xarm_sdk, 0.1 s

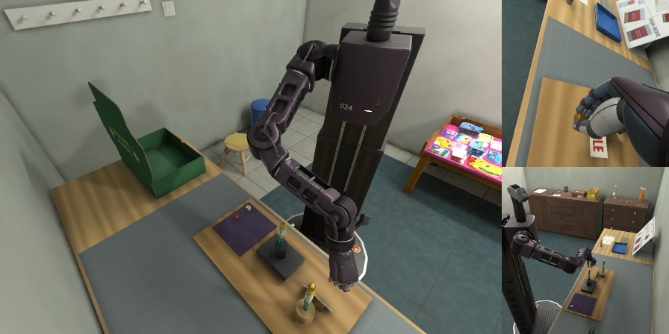R 487 89 75, -13 -11 -99, 79 59 -17, 8, tips 13 30 105, 20 52 105, 5 50 106, -8 34 52, -18 33 47. Base. Camera 864 35 727, -67 -36 -65, -45 89 -2
arm.set_servo_cartesian([487.2, 88.6, 74.7, -170.1, 0.2, 127.2])
arm.set_gripper_position(88)
arm.move_thumb(13.2, 30.0, 104.6)
arm.move_index(19.7, 51.5, 105.5)
arm.move_middle(5.4, 50.4, 105.6)
arm.move_ring(-8.3, 33.6, 52.2)
arm.move_little(-17.8, 32.8, 47.1)
base.move(0.0, 0.0, 0.0)

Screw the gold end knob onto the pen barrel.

arm.set_servo_cartesian([485.7, 63.4, 121.3, -170.2, 0.1, 142.2])
arm.set_gripper_position(0)
arm.move_thumb(13.2, 40.0, 101.6)
arm.move_index(18.7, 45.5, 103.5)
arm.move_middle(5.3, 44.5, 102.7)
arm.move_ring(-8.3, 33.6, 50.7)
arm.move_little(-16.8, 33.8, 45.1)
